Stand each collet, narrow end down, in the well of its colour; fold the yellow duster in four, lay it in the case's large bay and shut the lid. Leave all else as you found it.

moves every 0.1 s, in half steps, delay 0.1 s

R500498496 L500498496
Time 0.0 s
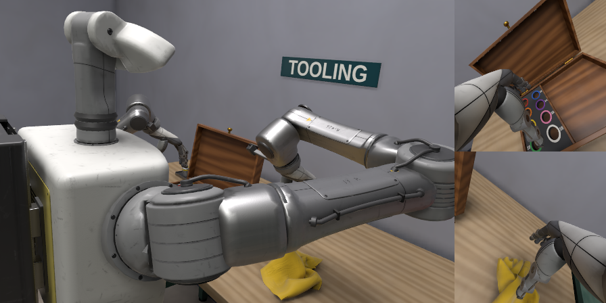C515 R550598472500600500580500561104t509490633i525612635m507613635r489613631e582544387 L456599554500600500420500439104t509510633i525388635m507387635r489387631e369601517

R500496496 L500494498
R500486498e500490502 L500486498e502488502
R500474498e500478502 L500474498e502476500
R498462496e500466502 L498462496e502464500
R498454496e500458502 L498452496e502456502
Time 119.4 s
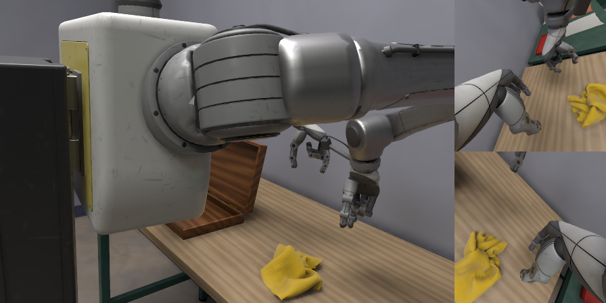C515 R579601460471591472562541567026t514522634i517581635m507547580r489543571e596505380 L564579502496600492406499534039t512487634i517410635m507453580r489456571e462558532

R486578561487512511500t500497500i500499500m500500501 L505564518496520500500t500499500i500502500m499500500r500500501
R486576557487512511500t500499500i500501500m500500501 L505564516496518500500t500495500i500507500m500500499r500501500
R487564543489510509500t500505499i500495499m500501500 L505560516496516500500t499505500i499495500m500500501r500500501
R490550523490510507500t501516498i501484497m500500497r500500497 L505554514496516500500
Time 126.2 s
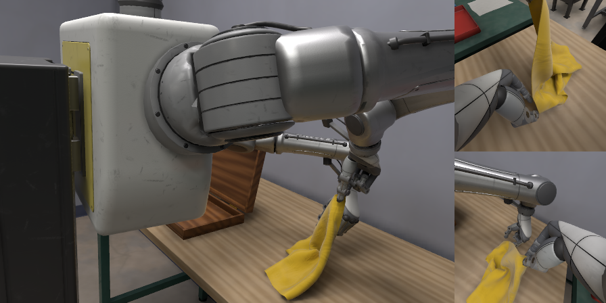C515 R577580460472596505572517567000t517542635i518556636m507548568r489547560e598492364 L576619490451584521467460586010t515468634i517432635m507453580r489456571e509555505

Rt505535483 L469502486t500493498i501507498m500500499r500500499
Rt505535483 L483500491t500500501i500501500m500500501r500500501
Rt505535483 Lt500500501i500499500r500500501
Rt505535483 Lt500494498i501506498m500500499r500500499
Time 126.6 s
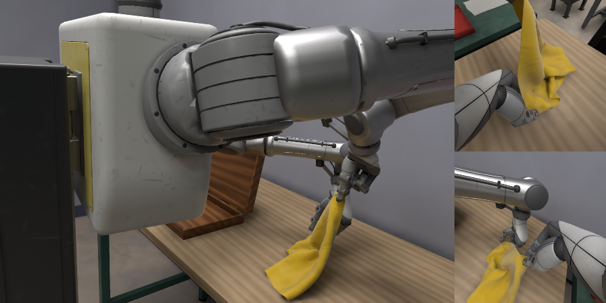C515 R577580460472596505572517567000t517542635i518556636m507548568r489547560e598492364 L572619489450584521467460585008t516467634i517434635m507453581r489456572e505557508

R497492492t505535483 L502498500t500499500i500499501m500500499r500500499
R495478480t505535483 L506496504t500495499i500502500
R494466470t505535483 L510496505t501491498i501507498m500500497r500500497
R494460466t505535483 L512498505t499502501i499498501m500500501r500500501
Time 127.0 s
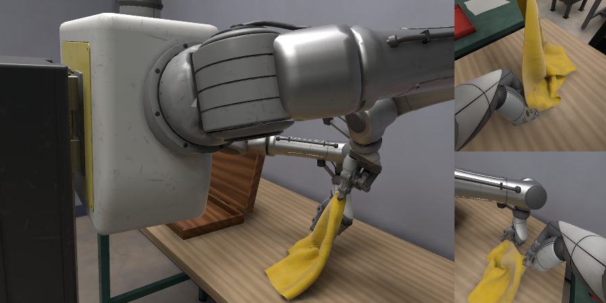C515 R576576456473596506572517567000t517542635i518556636m507548568r489547560e598489360 L574619490450584520467460586000t517458632i518441634m507453578r489456569e507556507

R494462466t505535483 L512498505i499495501
R494464470t505535483 L512498505
R494472478t505535483 L508498503
R495486488t505535483 L502498502
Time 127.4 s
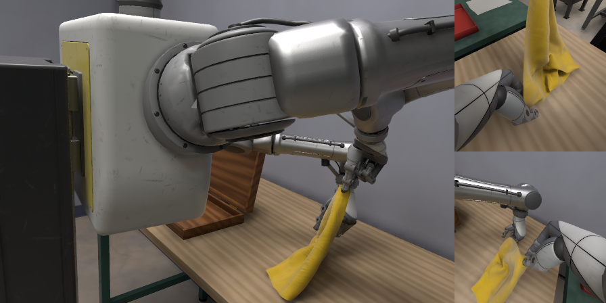C515 R576570451473596506572517567000t517542635i518556636m507548568r489547560e598485354 L576619490450584520467460586006t516465635i517434635m507453580r489456571e510555504

Rt505535483
Rt505535483
Rt505535483
Rt505535483
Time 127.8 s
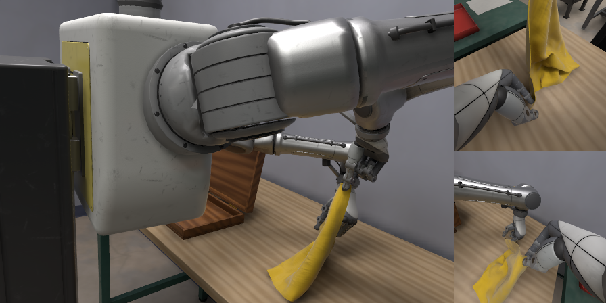C515 R576570450472596505572517567000t517542635i518556636m507548568r489547560e598485353 L577619491450584520467460586006t516466635i517434635m507453580r489456571e510555504

Rt505535483
Rt505535483
Rt505535483
Rt505535483
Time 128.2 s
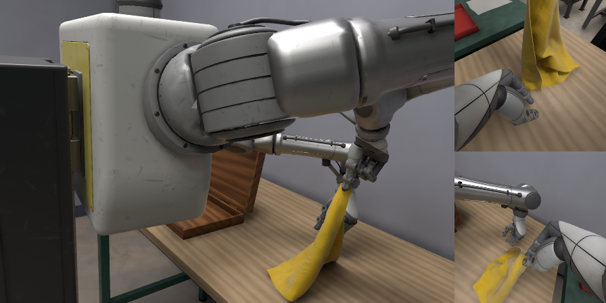C515 R576570450472596505572517567000t517542635i518556636m507548568r489547560e598485353 L577619491450584520467460586006t516466635i517434635m507453580r489456571e510555504

Rt505535483
Rt505535483
Rt505535483
Rt505535483
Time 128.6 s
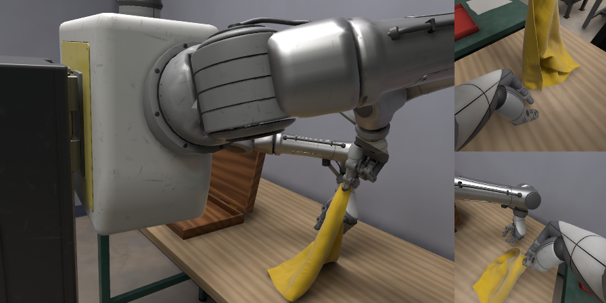C515 R576570450472596505572517567000t517542635i518556636m507548568r489547560e598485353 L577619491450584520467460585006t516466635i517434635m507453580r489456571e510555504

Rt505535483
Rt505535483
Rt505535483
Rt505535483
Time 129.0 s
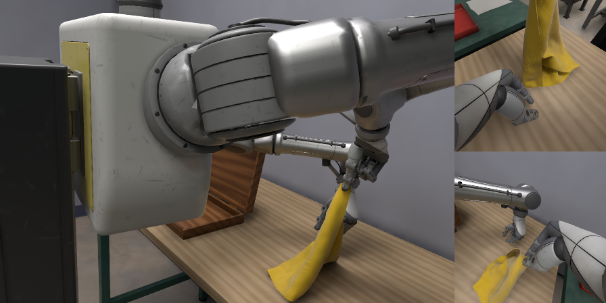C515 R576570450472596505572517567000t517542635i518556636m507548568r489547560e598485353 L577619491450584520467460585006t516466635i517434635m507453580r489456571e510555504

Rt505535483
Rt505535483
Rt505535483
Rt505535483
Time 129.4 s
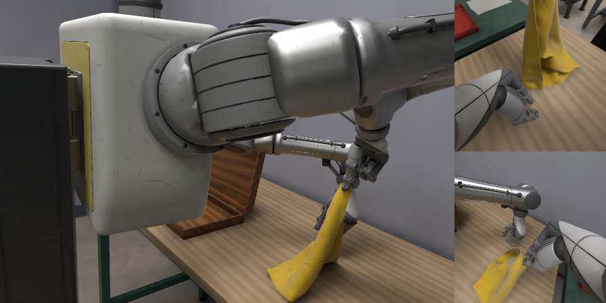C515 R576570450472596505572517567000t517542635i518556636m507548568r489547560e598485353 L577619491450584520467460586006t516466635i517434635m507453580r489456571e510555504

Rt505535483
Rt505535483
Rt505535483
Rt505535483
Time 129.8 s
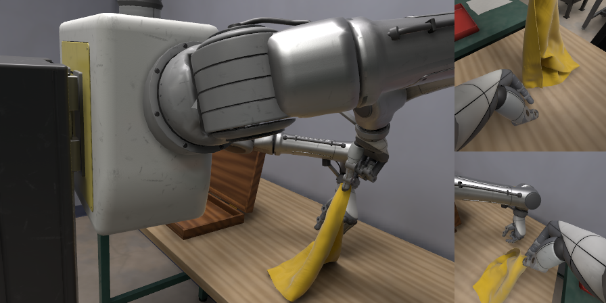C515 R576570450472596505572517567000t517542635i518556636m507548568r489547560e598485353 L577619491450584520467460585006t516466635i517434635m507453580r489456571e510555504

Rt505535483
Rt505535483
Rt505535483 L496498500500494500500t499503500i499496501
Rt505535483 L492496501498486498500t499507500i499492501
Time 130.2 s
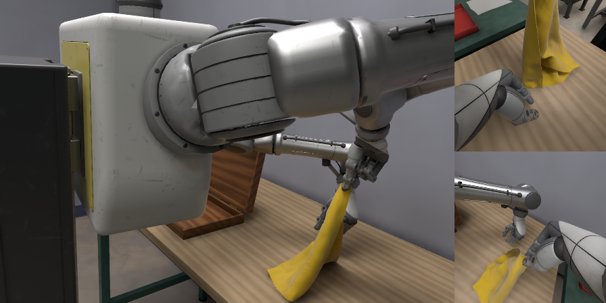C515 R576570450472596505572517567000t517542635i518556636m507548568r489547560e598485353 L576619491450584520466460585007t516466635i517433635m507453580r489456571e510555504

Rt505535483 L488496501496476496500t499510499i500489500
Rt505535483 L484496501496468494500t499508500i500491500
Rt505535483 L484496501495464492500t499505500
Rt505535483 L484494503495462492500
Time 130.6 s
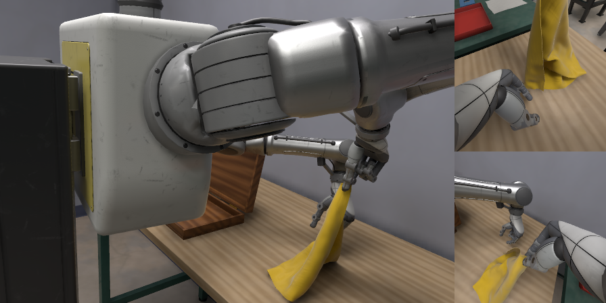C515 R576570450472596505572517567000t517542635i518556636m507548568r489547560e598485353 L574619490450586507447464577023t514476634i516422636m507453580r489456571e501559510

Rt505535483 L484494501494462494500
Rt505535483 L484496499494460494500
Rt505535483 L484498499495460492500e450520524
Rt505535483 L484498499495462492500
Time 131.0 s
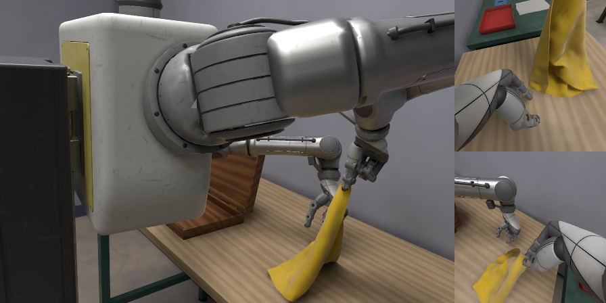C515 R576570450472596505572517567000t517542635i518556636m507548568r489547560e598485353 L572618490455589490426469560023t514477634i516422636m507453580r489456571e490564516

Rt505535483 L486496499494462494500
Rt505535483 L486498497494462494500
Rt505535483 L486498497496462494500
Rt505535483 L486498495495462492500
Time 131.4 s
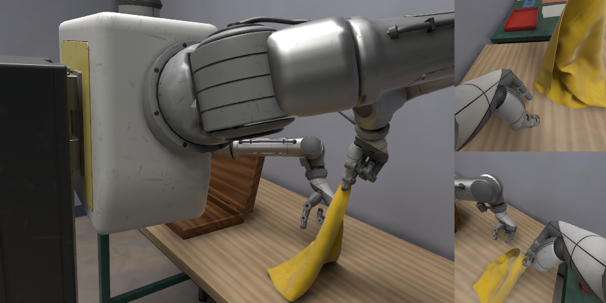C515 R576570450472596505572517567000t517542635i518556636m507548568r489547560e598485353 L570618489463590475411474538024t514477634i516422636m507453580r489456571e478569519

Rt505535483 L488498495495462492500
Rt505535483 L488500495494462494500
Rt505535483 L487500493494462494500
Rt505535483 L487500493495462492500
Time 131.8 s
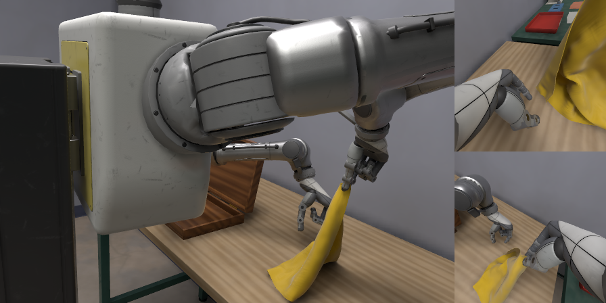C515 R575570450472596505572517567000t517542635i518556636m507548568r489547560e598485353 L568618488476590463403480513024t514477634i516422636m507453580r489456571e467575518

Rt505535483 L487500493495462492500
Rt505535483 L489500491496462494500
Rt505535483 L489500491496462494500
Rt505535483 L489500491496462494500
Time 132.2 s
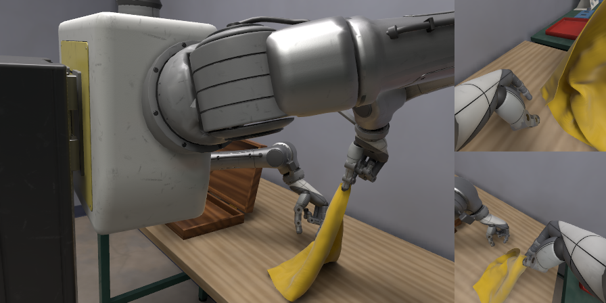C515 R575570450472596505572517567000t517542635i518556636m507548568r489547560e598485353 L566618486492589456402484486024t514477634i516422636m507453580r489456571e458583514

Rt505535483 L491502489495462492500
Rt505535483 L491502489495462492500
Rt505535483 L491502487496462494500
Rt505535483 L491502487496462494500
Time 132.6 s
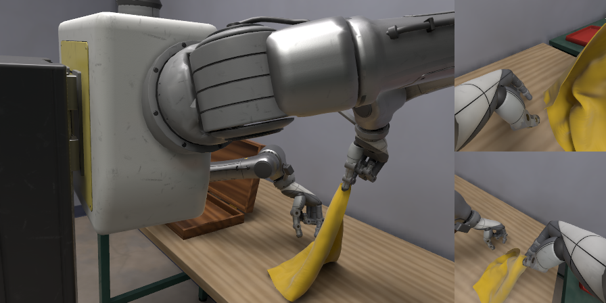C515 R575570450472596505572517567000t517542635i518556636m507548568r489547560e598485353 L565619484509588452409488460024t514477634i516422636m507453580r489456571e451591505

Rt505535483 L493502486496462494500
Rt505535483 L493504486496462494500
Rt505535483 L495504484496462494500
Rt505535483 L495504484495462492500
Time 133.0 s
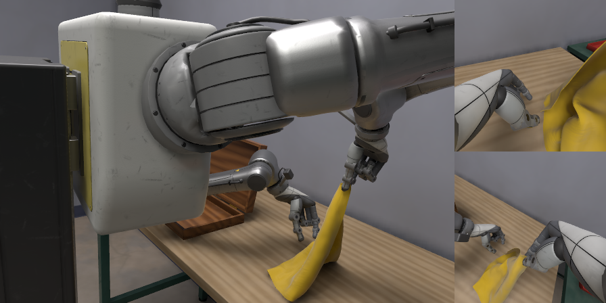C515 R575570450472596505572517567000t517542635i518556636m507548568r489547560e598485353 L565620482526585454423489437024t514477634i516422636m507453580r489456571e446600492

Rt505535483 L495504482495462492500
Rt505535483 L495504482498462494500
Rt505535483 L497504484498466494500
Rt505535483 L497502488498474496500
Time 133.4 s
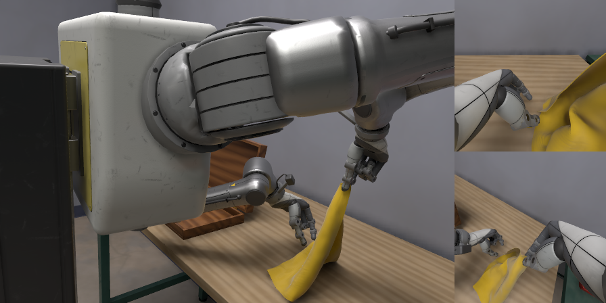C515 R575570450472596505572517567000t517542635i518556636m507548568r489547560e598485353 L565620479541582461442490419024t514477634i516422636m507453580r489456571e445606476

R498498500t505535483 L497502492498484498500
Rt505535483
Rt505535483
Rt505535483
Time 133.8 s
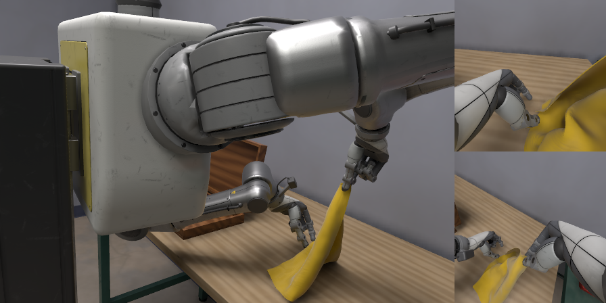C515 R576570450472596505572517567000t517542635i518556636m507548568r489547560e598485354 L565621479545581463448490415024t514477634i516422636m507453580r489456571e445608471

Rt505535483
Rt505535483
Rt505535483
Rt505535483
Rt505535483 L500500500
Rt505535483
Rt505535483
Rt505535483
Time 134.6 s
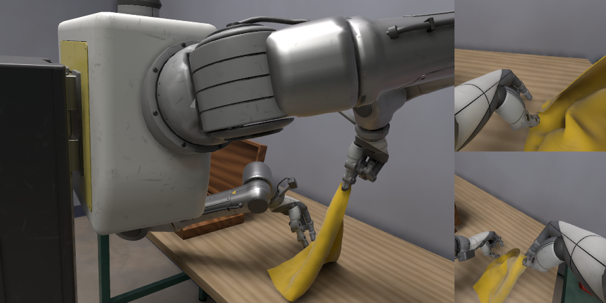C515 R576570450472596505572517567000t517542635i518556636m507548568r489547560e598485354 L565621479545581463448490415023t514477634i516422636m507453580r489456571e445608471

Rt505535483 L500498498t501496500i500503500
Rt505535483 L507504491t500494499i500505499m500500499
Rt505535483 L513510485t501490498i501510498m500500497r500500498e514500497
Rt505535483 L519514483t500499500i500501500m500500501r500501500e515496511
Rt505535483 L519516483t499503501m500500501r500500501e516494523
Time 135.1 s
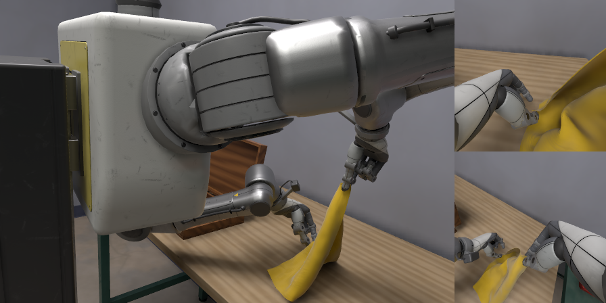C515 R576569450472596505572517567000t517542635i518556636m507548568r489547560e598485354 L568623476544581463448490415012t515469633i517429635m507453579r489457570e447607471

Rt505535483 L517516485t499504501r500500501e515496515
Rt505535483 L513512485e514498501
Rt505535483 L507504489
Rt505535483 L502500496
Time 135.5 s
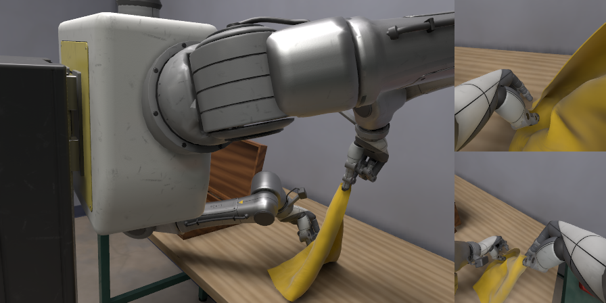C515 R576569450472596505572517567000t517542635i518556636m507548568r489547560e598485354 L571626474544582463448490415018t515473634i517425636m507453580r489457572e449607473

Rt505535483
Rt505535483
Rt505535483
Rt505535483 Lt500499500i499501500
Rt505535483 Lt501495500i500504500
Rt505535483 Lt501494500i500506500
Rt505535483 Lt501495500i500506500
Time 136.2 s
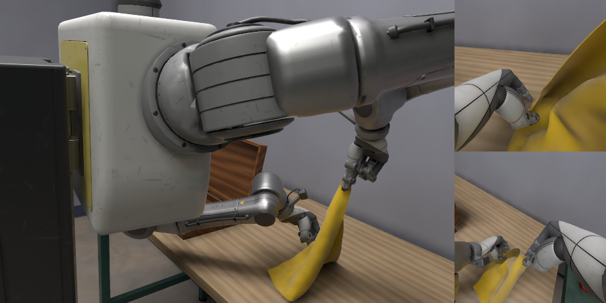C515 R576570450472596505572517567000t517542635i518556636m507548568r489547560e598485354 L571626474545581463448490415012t515469634i517429636m507453580r489457572e449607473

Rt505535483 Lt501496500i500506500
Rt505535483 Lt501496500i501506500
Rt505535483 Lt501496500i501506500
Rt505535483 Lt501496500i501506500
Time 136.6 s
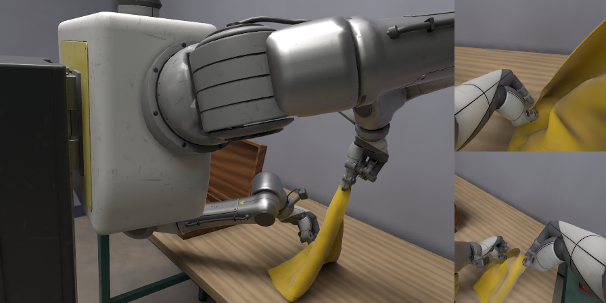C515 R576570450472596505572517567000t517542635i518556636m507548568r489547560e598485354 L571626474544581463448490415003t516464634i517436636m507453580r489457572e449607473

Rt505535483 Lt500496500i500506500
Rt505535483 Lt501496500i501506500
Rt505535483 Lt501496500i501506499
Rt505535483 Lt501496500i501507498
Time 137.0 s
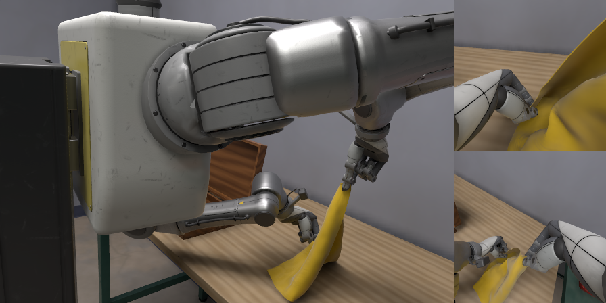C515 R576570450472596505572517567000t517542635i518556636m507548568r489547560e598485354 L571626474545581463448490415000t517460634i518442636m507453580r489457572e449607473

Rt505535483 Lt501496500
Rt505535483 Lt501494500
Rt505535483 Lt500497499i500502499
Rt505535483 Lt502484494i503515494m500500498r500500498
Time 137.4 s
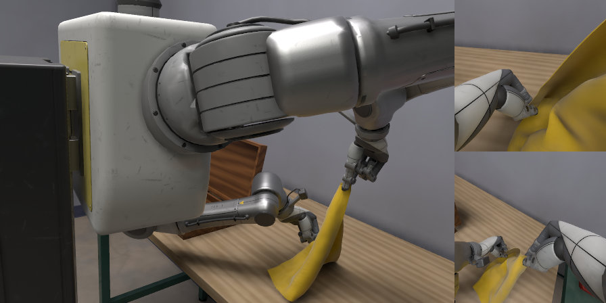C515 R576570450472596505572517567000t517542635i518556636m507548568r489547560e598485354 L571626474545581463448490415000t517459635i518443636m507453580r489457571e449607473

Rt505535483 Lt503473488i505527488m500500496r500500497
Rt505535483 Lt504465483i506534482r500500497
Rt505535483 Lt504465483i506534482m500500497r500500497
Rt505535483 Lt504465483m500500497r500500497
Rt505535483 Lt504465483m500500497r500500497
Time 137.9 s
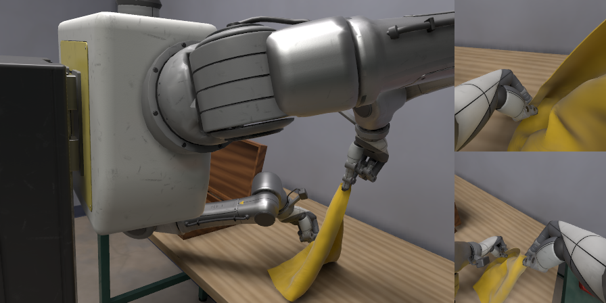C515 R576570450472596505572517567000t517542635i518556636m507548568r489547560e598485354 L571626474545581463448490415000t517459635i518444636m507453575r489457567e449607473

Rt505535483 L498500500t505465483m500500497r500500497
Rt505535483 Lt505465483m500500497r500499497
Rt505535483 L498500498t505465483m500500497r500499497
Rt505535483 L498500498t505465483m500500497
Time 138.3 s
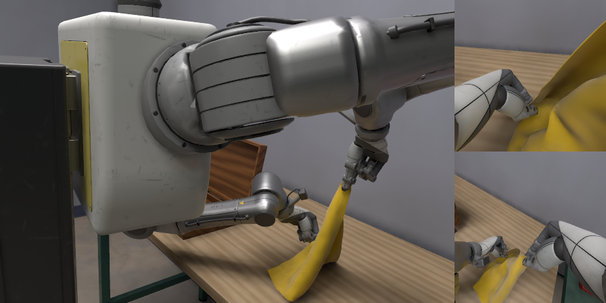C515 R576570450472596505572517567000t517542635i518556636m507548568r489547560e598485354 L571626474544581463448490415000t517459635i518444636m507453571r489456563e449607472

Rt505535483 L498502498t505465483m500499497r500499498
Rt505535483 L498502500t505465483
Rt505535483 L498502500t505465483m500499499r500499499
Rt505535483 Lt505465483r500498499
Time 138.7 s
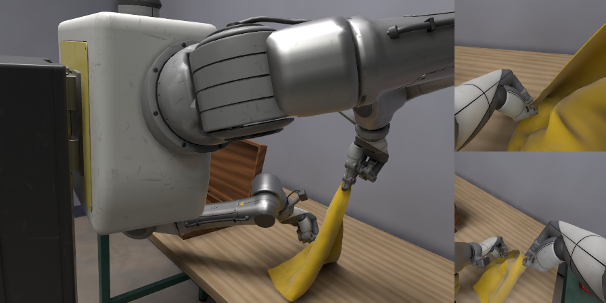C515 R576570450472596505572517567000t517542635i518556636m507548568r489547560e598485354 L571627474545581463448490415000t517459635i518444636m507452568r489455561e449607472

R496496498500502498500t505535483 L498494506502504500500t505465483
R494496494498504498500t505535483 L497480516508512501500t505465483
R489494493498506496500t505535483 L494468527512520503500t505465483
R485492493498506496500t505535483 L492460533514526503500t505465483
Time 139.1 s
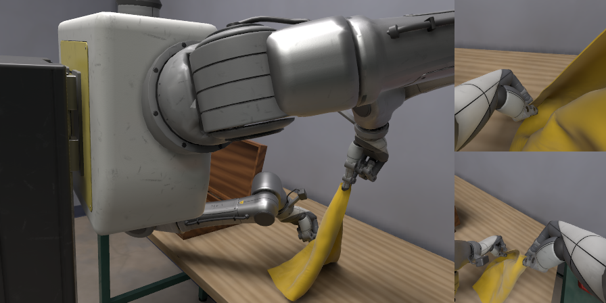C515 R575569450473596505573517566000t517542635i518556636m507548568r489547560e598484354 L571625476542583463443493418000t517459635i518444636m507452568r489453560e449605478

R485492491498506496500t505535483 L493454535514528503500t505465483
R485492489498508496500t505535483 L493452535516528503500t505465483
R483490487496510494500t504535483 L492450531516530503500t505465483
R481488487496510494500t504535483 L492448527516530505500t505465483e508454582
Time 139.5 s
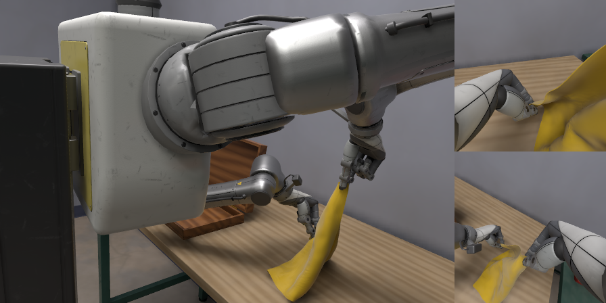C515 R573568448476597505577516562000t517542635i518556636m507548568r489547560e597481356 L569616483533588466428500430000t517459635i518444636m507452568r489453560e450599494

R481488487496510494500t504535483 L490444523516530505500t505465483e510450579
R481488487495512492500t504535483 L487442521516530505500t505465483e512448575
R479488484495512492500t504535483e490476523 L487438519518532505500t505465483
R477486484495512492500t504535483 L487434517518534503500t505465483
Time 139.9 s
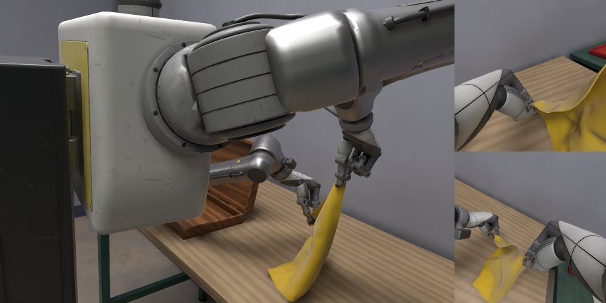C515 R569566445481598504583514555000t517542635i518556636m507548568r489547560e595477359 L567605488523593471415505448000t517459635i518444636m507452568r489453560e452588509

R477486482493514492500t504535483 L487432513518534503500t505465483
R477486482493514492500t504535483 L487432513518534505500t505465483
R477484482493514492500t504535483 L487430511518534505500t505465483
R477484482493516490500t504535483 L487428511518534505500t505465483
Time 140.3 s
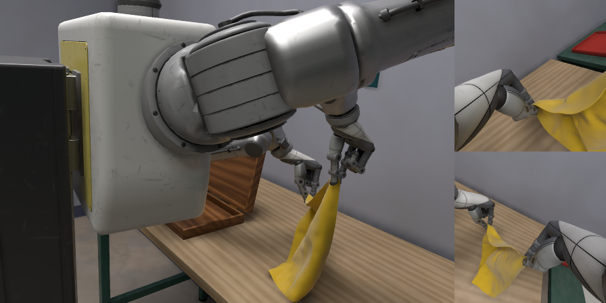C515 R565563442487599502588511546000t517542635i518556636m507548568r489547560e593472365 L564591492514597480405508471000t517459635i518444636m507452568r489453560e454575522

R475484482493516490500t504535483 L485428509518534505500t505465483
R477484482495516490500t504535483 L485426509518534505500t505465483
R474484480495516492500t504535483 L484426507518534505500t505465483
R476484480493516492500t504535483 L484428507519534507500t505465483
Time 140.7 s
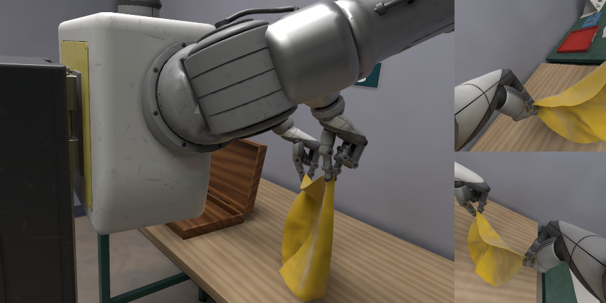C515 R561560438494600499594506535000t517542635i518556636m507548568r489547560e589468372 L561577495508599491400508497000t517459635i518444636m507452568r489453560e456559532

R476486480493514490500t504535483 L484428507519534507500t505465483
R476486480493514490500t504535483 L484428507518534505500t505465483
R479486482493514492500t504535483 L486436505516530503500t504466483
R483488485496512494500t504535483 L488448505512524503500t504466484
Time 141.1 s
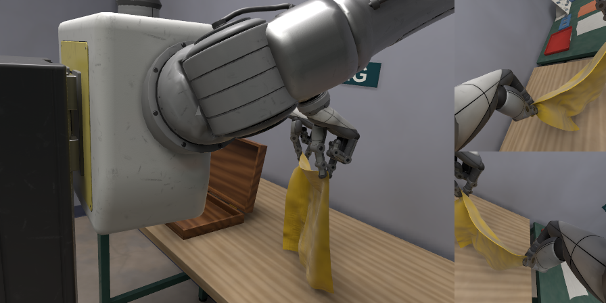C515 R556557434500600495597501523000t517542635i518556636m507548568r489547560e585464379 L557561497504600505403502524000t517458635i518444636m507452568r489453560e459545539

R489492489498508496500t504535483 L494466502508514503500t504466484
Rt504535483 L498484498504506502500t504466484
Rt504535483 Lt504466484
Rt504535483 Lt504466484
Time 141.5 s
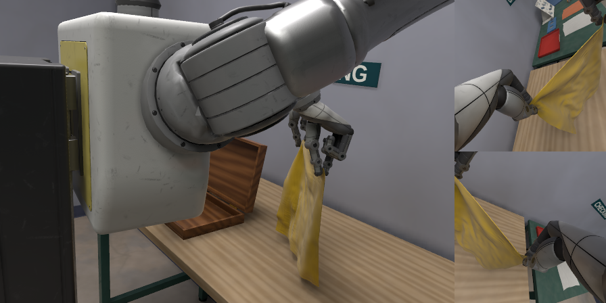C515 R555556433501600494598500520000t517542635i518556636m507548568r489547560e584463381 L556557498503600508405500530000t517458635i518444636m507452568r489453560e460540540

Rt504535483 Lt504466484
Rt504535483 Lt504466484
Rt504535483 Lt504466484
Rt504535483 L500498496t504466484
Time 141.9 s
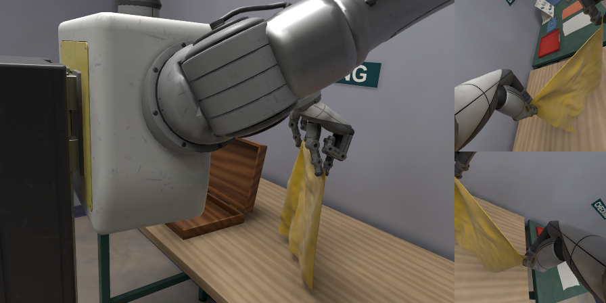C515 R555556433501600494598500520000t517542635i518556636m507548568r489547560e584463381 L556557498503600508405500530000t517458635i518444636m507452568r489453560e459540540

Rt504535483 Lt504466484
Rt504535483 Lt504466484
Rt504535483 L500498496t504466484
Rt504535483 Lt504466484
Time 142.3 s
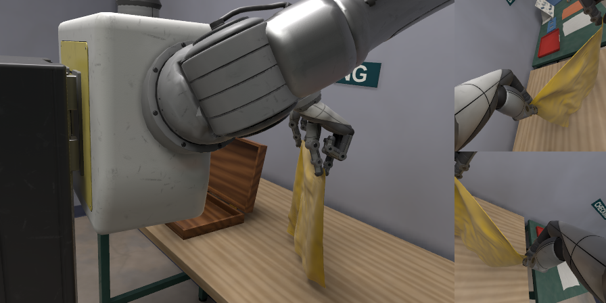C515 R555556433501600494598500520000t517542635i518556636m507548568r489547560e584463381 L557557498503600508405500530000t517458635i518444636m507452568r489453560e460540540

Rt504535483 Lt504466484
Rt504535483 Lt504466484
Rt504535483 Lt504466484
Rt504535483 Lt504466484
